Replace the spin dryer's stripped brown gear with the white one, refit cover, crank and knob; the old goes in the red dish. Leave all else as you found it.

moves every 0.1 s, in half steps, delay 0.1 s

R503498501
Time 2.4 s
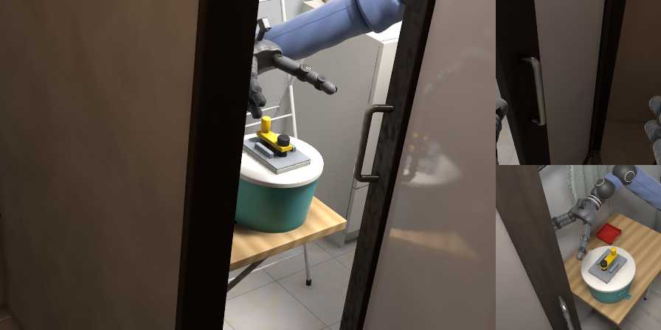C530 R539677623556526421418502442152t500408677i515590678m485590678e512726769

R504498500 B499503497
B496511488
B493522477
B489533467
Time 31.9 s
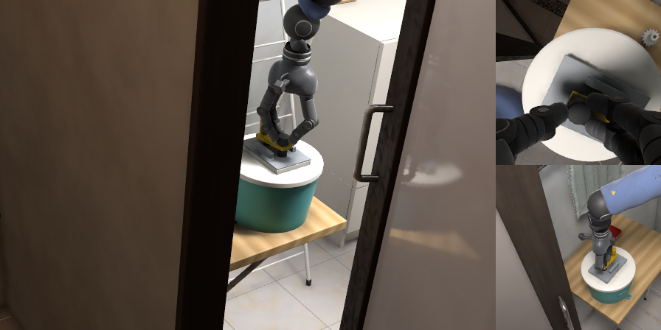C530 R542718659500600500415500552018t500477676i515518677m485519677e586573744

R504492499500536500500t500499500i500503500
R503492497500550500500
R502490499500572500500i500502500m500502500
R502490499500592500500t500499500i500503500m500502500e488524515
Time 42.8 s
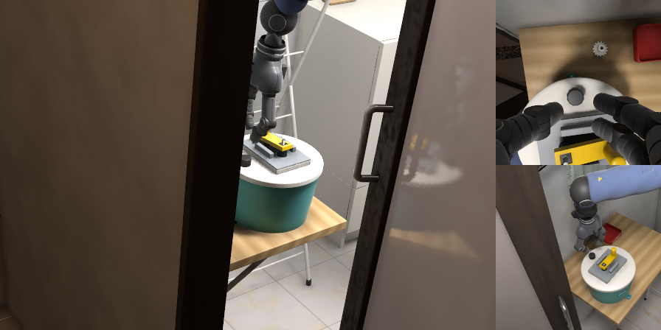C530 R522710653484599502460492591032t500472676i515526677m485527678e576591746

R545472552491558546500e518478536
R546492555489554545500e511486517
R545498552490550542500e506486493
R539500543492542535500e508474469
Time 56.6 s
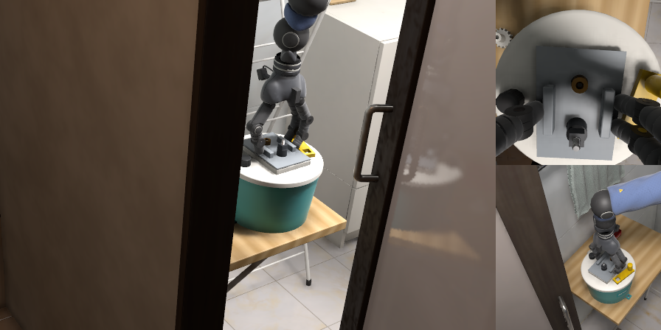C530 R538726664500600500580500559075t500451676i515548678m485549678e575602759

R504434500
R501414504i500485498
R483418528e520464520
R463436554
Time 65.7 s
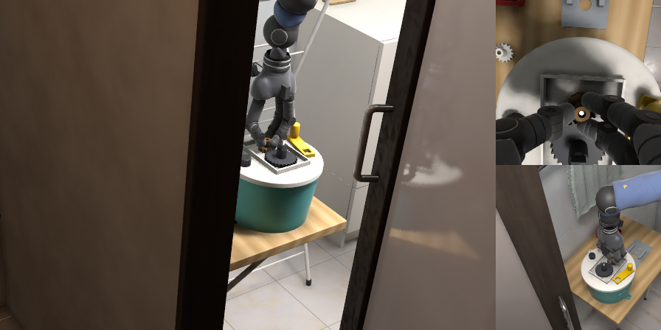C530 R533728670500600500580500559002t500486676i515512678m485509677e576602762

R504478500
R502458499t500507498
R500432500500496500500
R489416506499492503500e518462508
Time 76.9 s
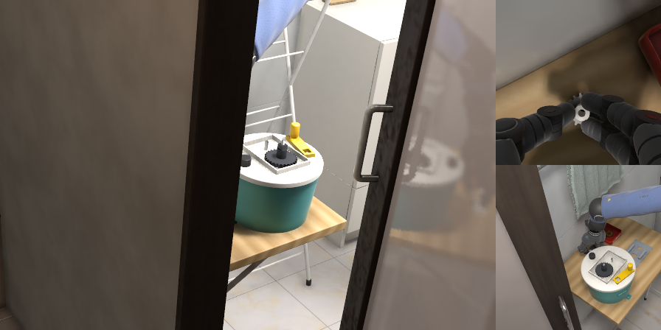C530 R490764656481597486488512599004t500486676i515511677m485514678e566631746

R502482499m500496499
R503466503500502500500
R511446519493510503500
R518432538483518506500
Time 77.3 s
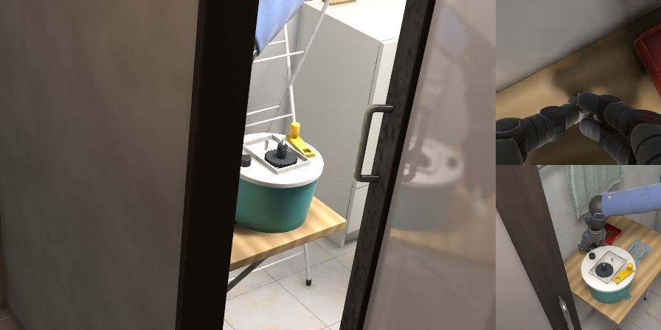C530 R490760656480597485489513599000t500490675i515508677m485512677e566629747

R521420552477522507500t500502499i500498499m500498499e531480619
R523418551477524507500t500499502i500500501m500500501e537484616
R517446528486516503500t500500502i500500501m500498501
R507482506496504500500
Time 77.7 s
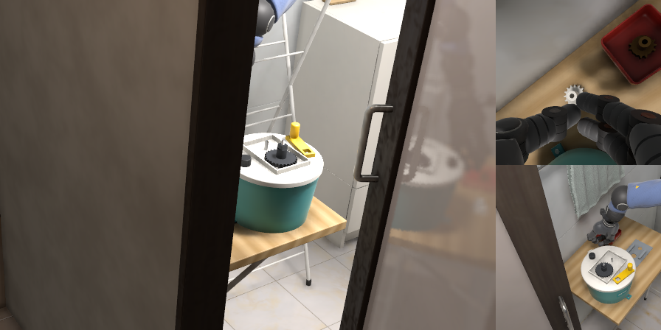C530 R494743666471592474505528596000t500491675i515507677m485510677e573624772

Rt500502501i500499501m500496501
Rt500501500i500499500m500499500
Rt500505497i500495498m500497498
Rt500508496i500493497m500495497
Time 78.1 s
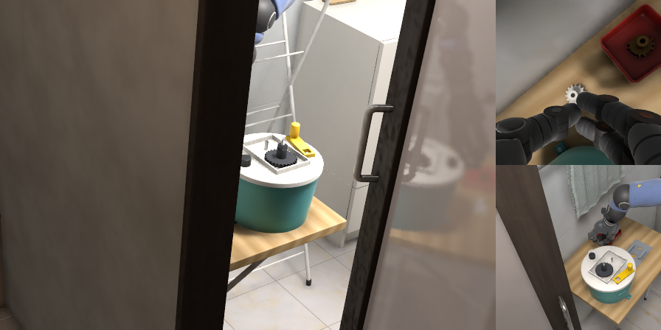C530 R494743666472592474505529596000t500492676i515507678m485508678e574624774

R504496499t500509496i500492497m500494497
R499502492501504497500t500504498i500497498m500498499
R495510487502510493500t500493500i500507500m500507500
R490518480500518487500t500484502i500515501m500514502
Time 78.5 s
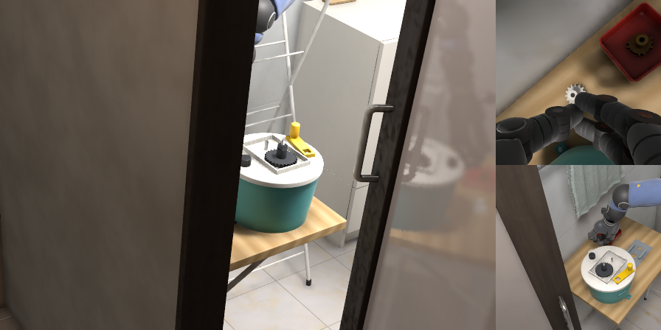C530 R494743665473593475508528596000t500494675i515506677m485507677e573624773

R488526473500524483500t500484502i500516502m500515502
R486532469501528480500i500512501
R488536468502530478500t500495500m500505500
R490538474501528480500
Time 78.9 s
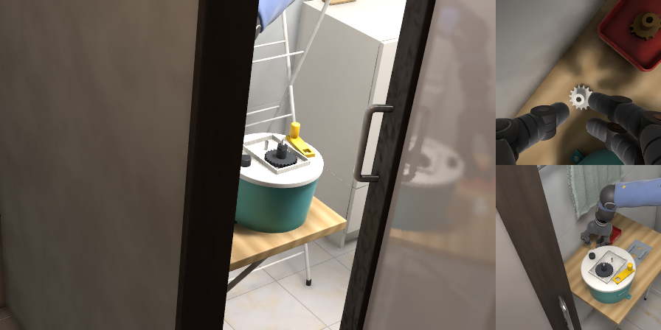C530 R491751660482596479529525592021t500478677i515521678m485521678e569628761

R493540481501524485500
R497538493500516489500
R499530496500508494500
R500524500
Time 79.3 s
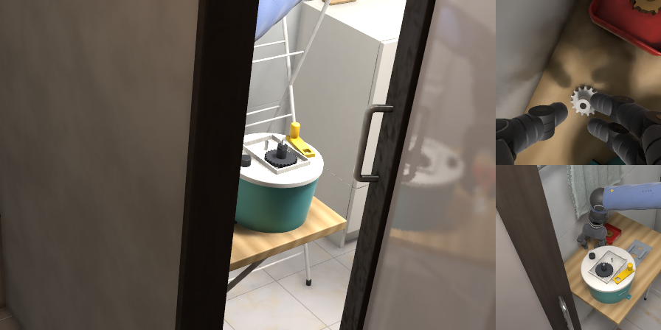C530 R489761657491598482546520586023t500476677i515522678m485522678e566636749

R504516499
R504508500
hold
R502498499
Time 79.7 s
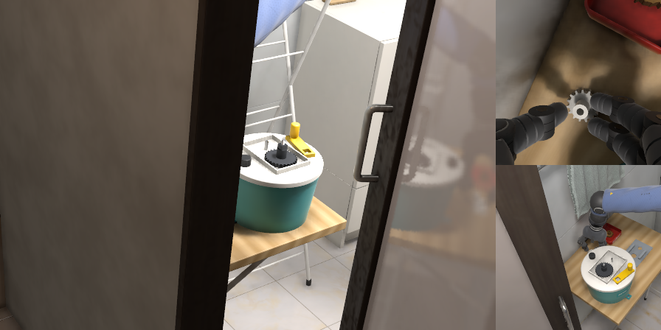C530 R489764657491598482547520586023t500476677i515522678m485522678e565638749

hold
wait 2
R501498497503502501500t500505500i500495500m500495500
hold
R501500497t500505500i500495500
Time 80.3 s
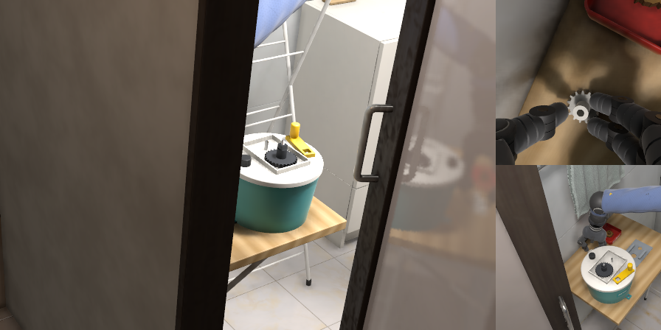C530 R489764657490598483547520586019t500479677i515521678m485520678e565638748

Rt500505500i500495500m500495500
Rt500505500i500495500m500495500
Rt500505500i500495500m500495500
Rt500500499i500495500m500499500
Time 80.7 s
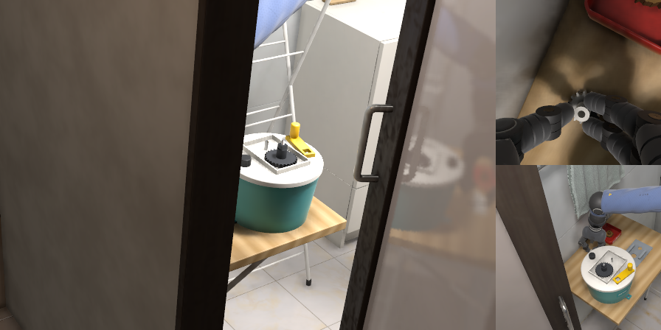C530 R489765657490598483547520586008t500484677i515515678m485515678e565638747

Rt500499500i500494500
Rt500504499i500498499m500497499
Rt500509497i500497498m500494498
Rt500508498
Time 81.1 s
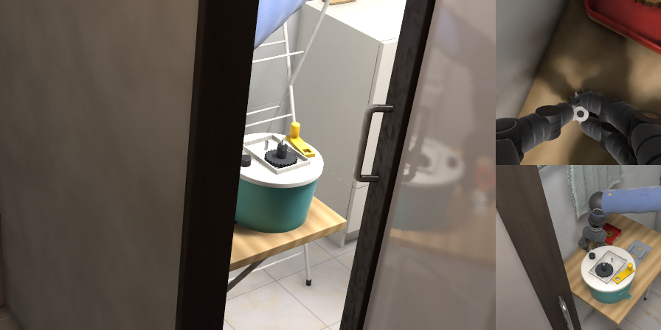C530 R489765657490598483547520586006t500485677i515512678m485514678e565638747

Ri500495498
Rt500506498m500494498
hold
Ri500495498
hold
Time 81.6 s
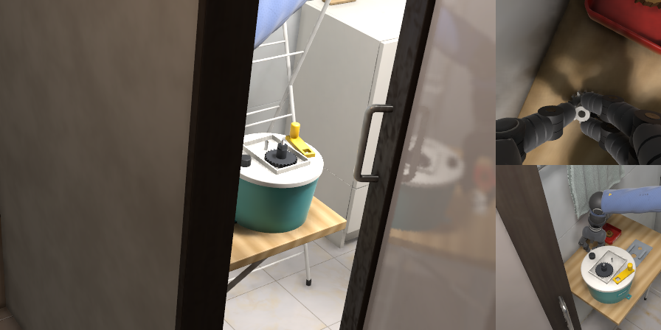C530 R489765657490598483547520586004t500486677i515512678m485513678e565638747

hold
R504486499
R504474500
R503458507498502501500
R504446516496504501500e507474523
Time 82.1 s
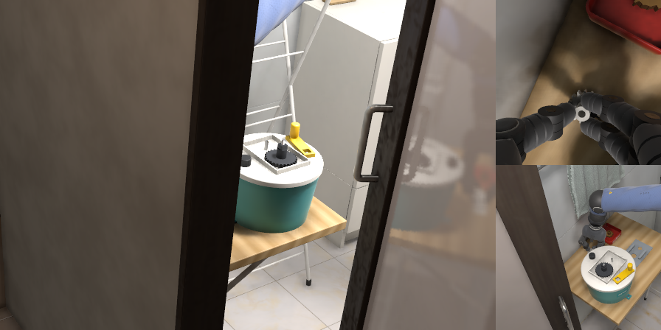C530 R489761657490598483547520586004t500486677i515512678m485513678e565637748

R505428526494508502500e511466541
R507412536495512504500e515468558
R510406537495512504500e519468563
R515408535494512502500t500507497e520472559
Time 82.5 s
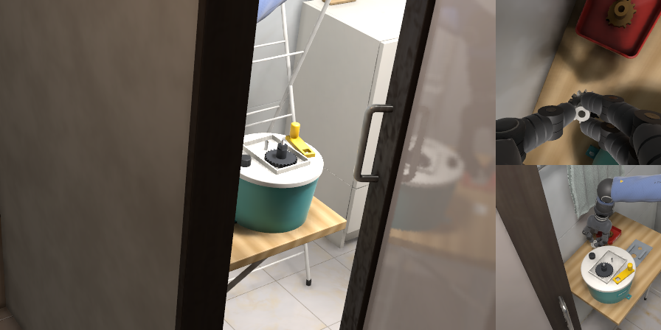C530 R490745663486597480553525581004t500486677i515512678m485513678e568629759

R528410530496514501500t500508496i500494497m500494497e522466554
R543414524500514500500t500509496m500493497e520464542
R562424517505516496500i500493497
R576436508508516493500
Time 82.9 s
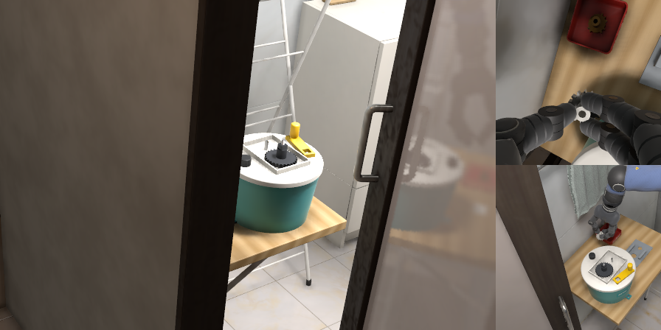C530 R497726670482596480561527575003t500486676i515512678m485513678e574620772

R585450500512516491500
R592462496514516491500
R597470492512518493500e506454483
R598478493511518494500e509448484
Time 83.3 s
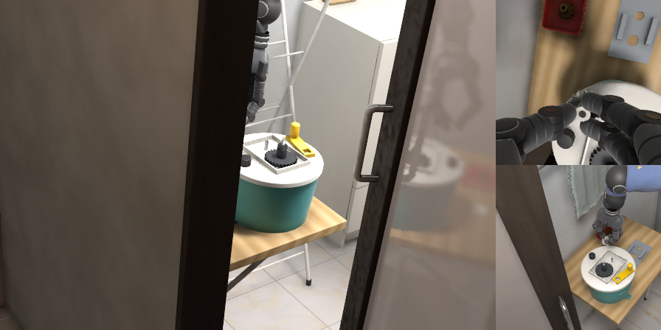C530 R515716670485598489571519568003t500486676i515512678m485513678e576614775

R587492493507518497500e505470490
R571510495504516500500e500494496
R542520497503510501500
R518520497t500507497i500495498m500495498
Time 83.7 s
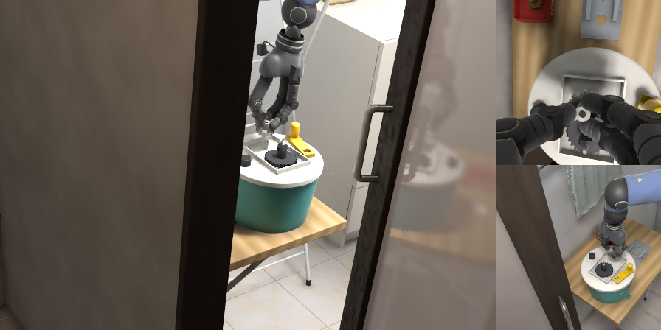C530 R532716670483598495579516559003t500486676i515512678m485513677e578606774

R507512497i500496498
Rt500506498m500496499
hold
hold
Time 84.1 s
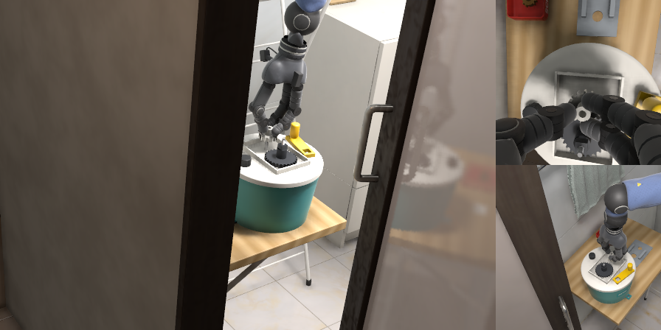C530 R533719669484599495579516559004t500486676i515512677m485513678e578607773

hold
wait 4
R502496499498502501500
R500500500493506498500
R499504503490512495500
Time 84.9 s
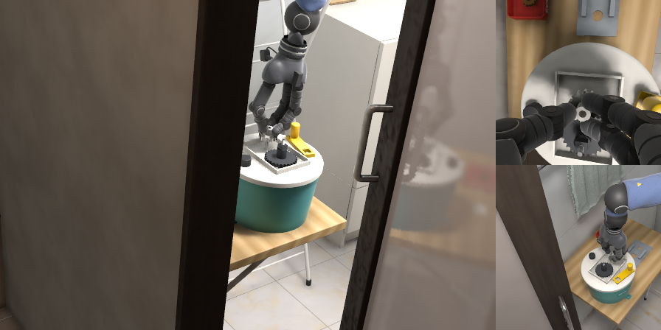C530 R533719669484599494580516558004t500486676i515513677m485513678e578608775

R499506503492510495500
R503506501
R504506499
R504506499
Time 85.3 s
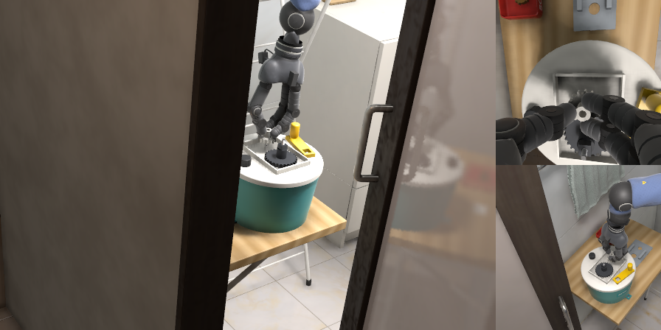C530 R532721670487599490584516552004t500486676i515513677m485513678e578611777

R504508499
R504508499
R502508499
R502506499
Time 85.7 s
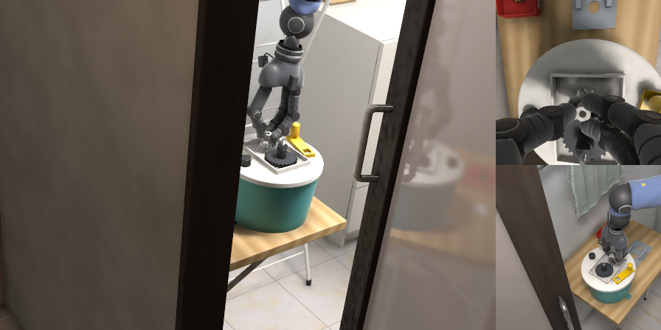C530 R533723670486599490584517552004t500486676i515513677m485513678e578612777

R504506499
R504508499
R502508499
R502506499
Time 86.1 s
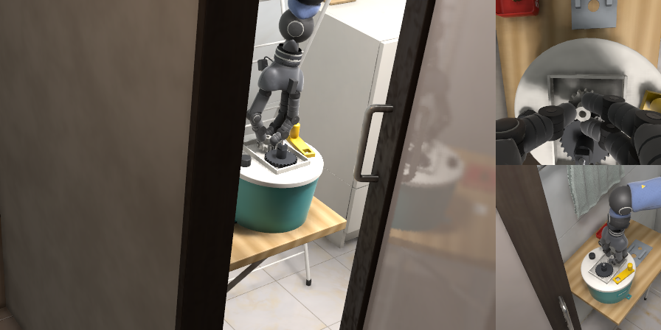C530 R533725670487599491583516553004t500486676i515513677m485513678e577613777

R504506499
R504506499
R501506497
R504496499
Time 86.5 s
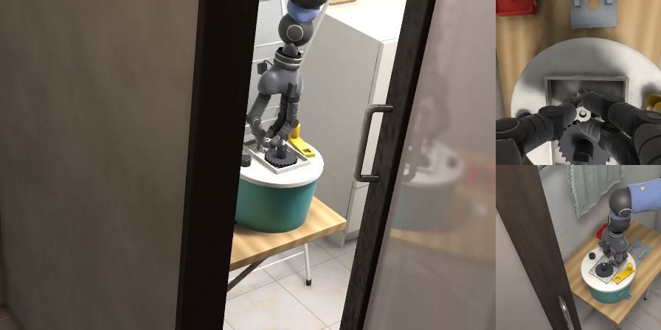C530 R533727670486599490583517552004t500487676i515513677m485513678e577614777

Rt500507497i500494498m500495498
Rm500494498
hold
hold
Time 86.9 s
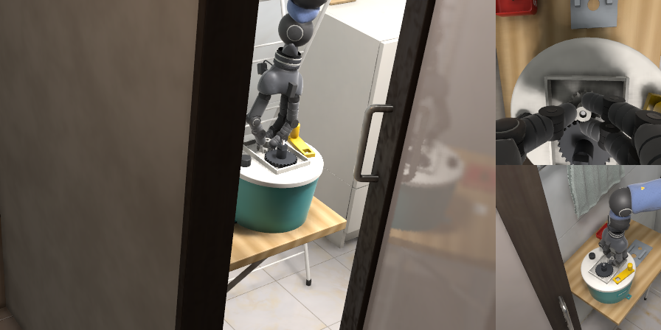C530 R533727670486599490583517553003t500487676i515513677m485513678e577614777

hold
Rt500505498i500496499m500496499
R501496497t500501500i500499500m500499500
Rt500499500i500501500m500501500
Rt500498500i500502500m500502500
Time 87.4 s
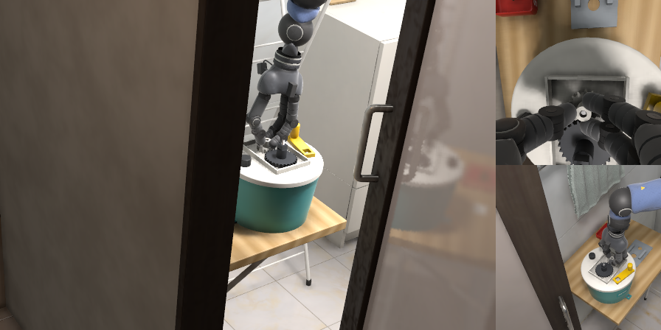C530 R533727670486599490583516553005t500486677i515514678m485513678e577614777

Rt500496500i500503500m500503500
R504498499t500495500i500505500m500505500
Rt500490500i500512500m500511499
Ri500513500m500512499
Rt500494500i500508500m500507500
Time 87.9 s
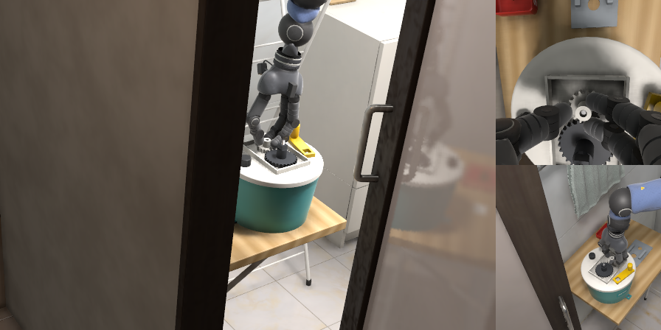C530 R533727670486599490583517553016t500480676i515519678m485519678e577614777

Ri500503500m500502500
Ri500500501m500499501
hold
hold
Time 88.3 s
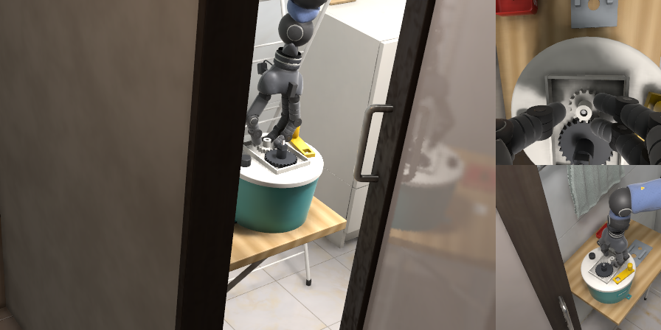C530 R533727670486599490583517553028t500474676i515526677m485525678e577614777

Ri500500501
hold
Ri500499500
hold
Ri500499500
Ri500499500
hold
hold
Ri500501500
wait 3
R502482499501500502500
R501466502501500504500
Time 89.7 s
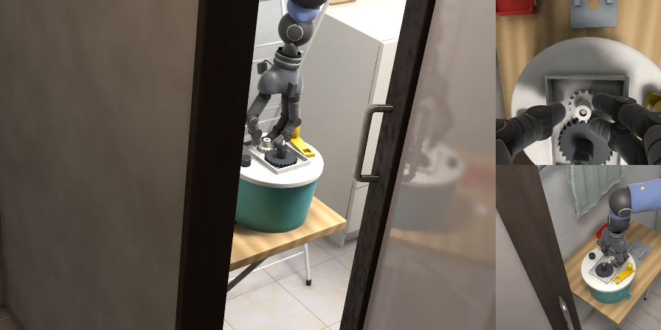C530 R533727670487599490583516553027t500474676i515524678m485524678e577614777

R492452520506500511500
R483450545513500519500
R469466571518500525500e516480526
R461486589519498529500e518488532
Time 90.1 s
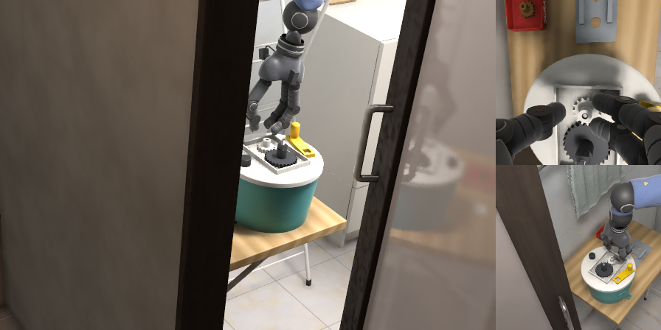C530 R530718675479598495582520554027t500474676i515524678m485524678e579610779

R457506597523498532500e514502533
R458526593523500532500e507514525
R464556575522500530500
R475580558521500528500
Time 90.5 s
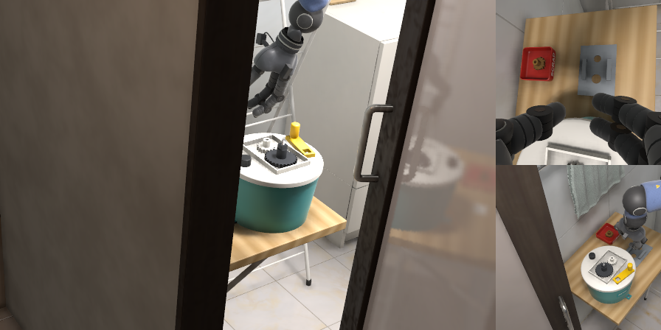C530 R520720695458590509576530558027t500474677i515524678m485524678e582609786

R486598537518500525500
R492600520514500520500e470548460
R498582507510500515500e474536459
R503556501506500511500
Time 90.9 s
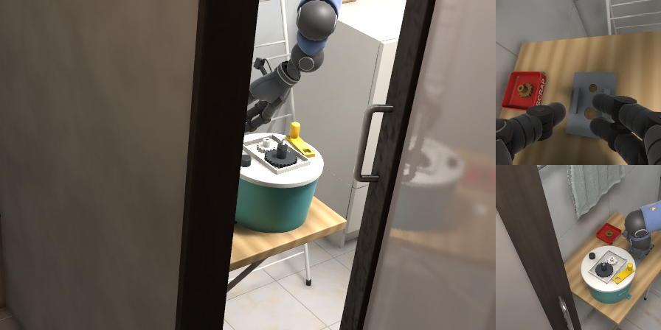C530 R515740705443580520570534563027t500474677i515524678m485524678e578618781

R504528500
hold
hold
hold
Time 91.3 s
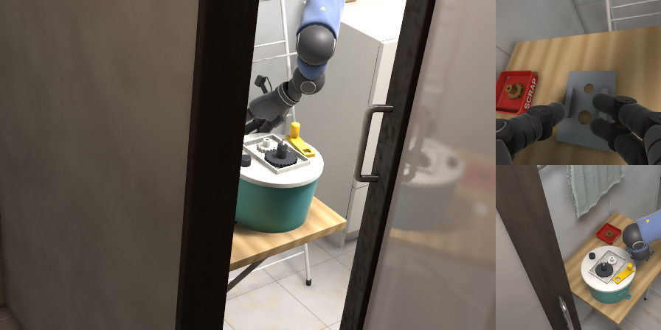C530 R515748706439576522568536563027t500474677i515525678m485525678e575621777

hold
hold
R501498497
hold
hold
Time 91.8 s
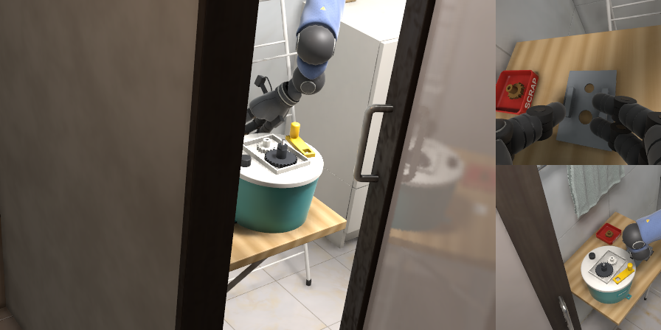C530 R515748706439577522568536564027t500474677i515525678m485525678e575621777

hold
R496502501497500491500t500491500i500508500m500508500
R487510505493500477500t500483500i500517500m500517500
R476520511488500462500t500476500i500524500m500524500
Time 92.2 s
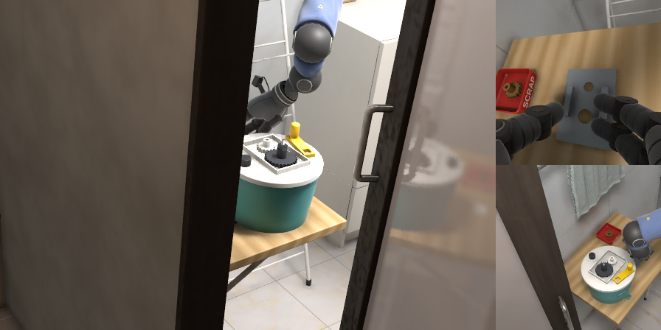C530 R514749706444580521570533563035t500470677i515528678m485528678e576622778

R469528514482500451500t500478500i500523500m500523500
R466530513478498446500e508540533
R468534512478498446500e495556510
R476540511480500452500
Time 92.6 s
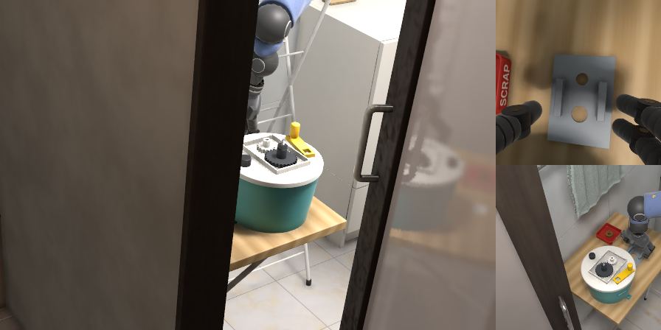C530 R508756708476597509579513560083t500446677i515552678m485552679e578627785

R486546507483500461500
R494540502492500479500t500499500
R500528500498500494500
R502512499
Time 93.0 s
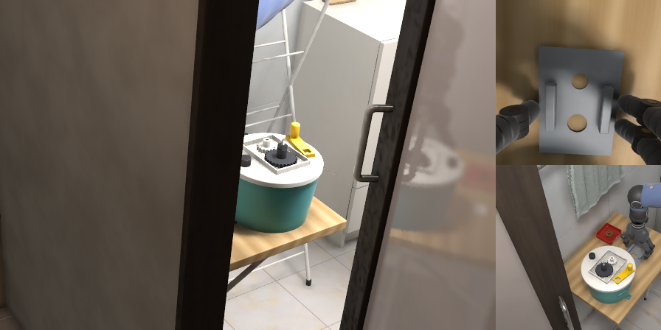C530 R505766709500600500581500559086t500445677i515554678m485554679e575636781

R503500501
hold
hold
Rt500504500i500496500m500496500
R504498499t500505500i500495500
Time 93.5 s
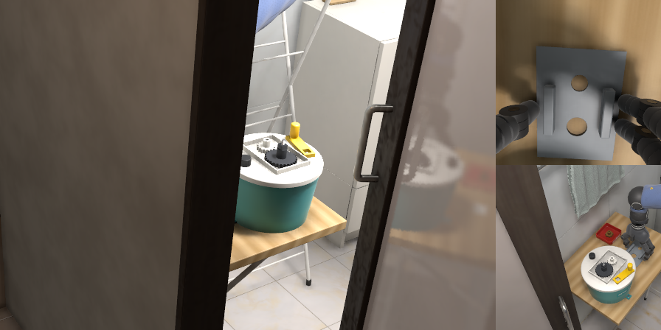C530 R505767710500600500580500559086t500445677i515554678m485554679e575637781

Rt500505500i500495500m500496500
Rt500505500i500495500m500495500
Rt500499500i500495500
Rt500499500m500495500
Rt500502500i500499500m500499500
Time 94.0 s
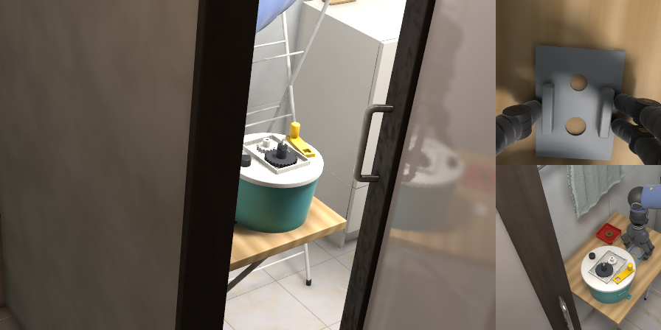C530 R505767709500600500580500559078t500448677i515548678m485550679e575637781

R503496501t500510499i500495499m500495499
R503482501t500516498i500491499m500490499
R502462499t500516498i500488499m500489499
R502430499t500516498i500486498m500488498
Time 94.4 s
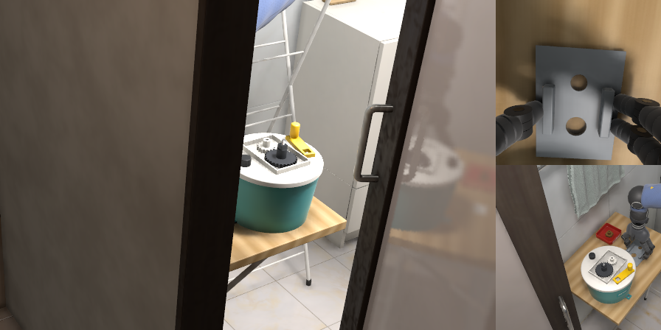C530 R505765710500600500580500559075t500451676i515548678m485548678e575636781

R504404499i500485498m500487498
R504388499e508454504
R503382497e509448501
R503380497e508452499
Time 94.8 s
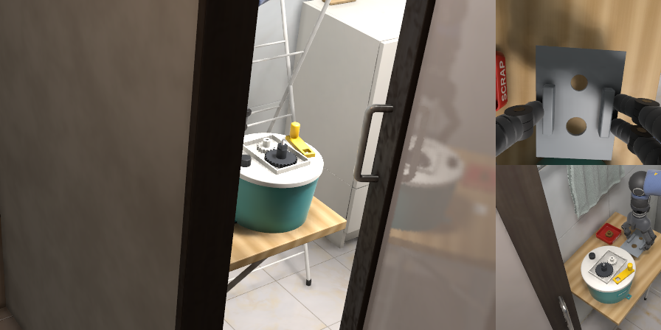C530 R505745710499600500580501559074t500451676i515548678m485548678e577628785

R508380493e507456497
R516384481e507450489
R528392466
R540408447
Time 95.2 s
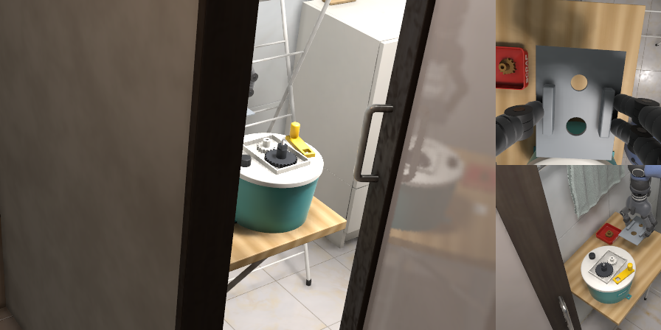C530 R507720707499600500580501559074t500451676i515548678m485548678e580616786

R553428429e499446462
R560452416e506414447
R568470408e507414440
R572486407e499450445
